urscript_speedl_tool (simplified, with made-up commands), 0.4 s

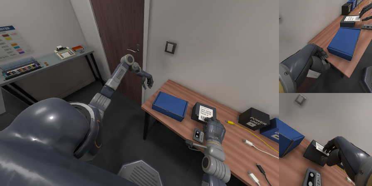R 388 522 238, 34 68 65, 32 -73 60, 18, tips 15 30 124, 21 63 125, 4 63 125, -13 64 122, -28 66 109. L 60 482 499, 12 94 -32, -94 0 -35, 20, tips 15 -29 125, 21 -64 125, 4 -65 125, -12 -65 121, -27 -67 109. Base. Camera 600, 0 74 67, 100 0 0

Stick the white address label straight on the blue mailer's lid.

right: speedl(in_tool([0.000, 0.021, 0.022, 0.00, 0.00, 0.00]), a=5)
right: rq_move(206)
right: set_thumb([0.000, 0.000, 0.000])
right: set_index([0.000, 0.000, 0.000])
right: set_middle([0.000, 0.000, 0.000])
right: set_ring([0.000, 0.000, 0.000])
right: set_little([0.000, 0.000, 0.000])
left: speedl(in_tool([0.000, 0.000, 0.000, 0.00, 0.00, 0.00]), a=5)
left: rq_move(201)
left: set_thumb([0.000, 0.000, 0.000])
left: set_index([0.000, 0.000, 0.000])
left: set_middle([0.000, 0.000, 0.000])
left: set_ring([0.000, 0.000, 0.000])
left: set_little([0.000, 0.000, 0.000])
set_base([0.000, 0.000, 0.000])
